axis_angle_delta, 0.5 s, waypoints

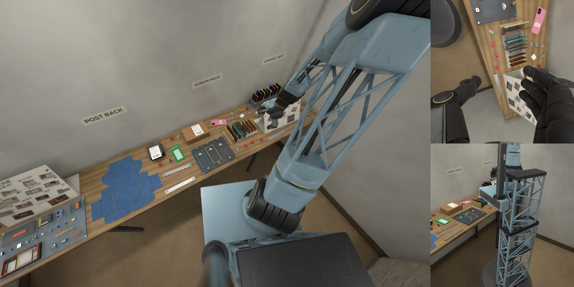R 575 -219 403, 28 1 -96, 96 8 28, 84, tips 0 -57 176, 30 51 178, 0 51 178, -30 51 178. Base. Camera 9 194 1105, 52 -7 -85, -14 -99 0

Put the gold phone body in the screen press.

position: 3.2 4.1 0.6; rotation: -0.06 -0.18 -0.98 15.4; gripper: 6.6; thumb: 0.0 1.1 0.0; index: 0.0 -0.9 0.0; middle: 0.0 -0.9 0.0; ring: 0.0 -0.9 0.0
base: 0.0 0.0 0.0
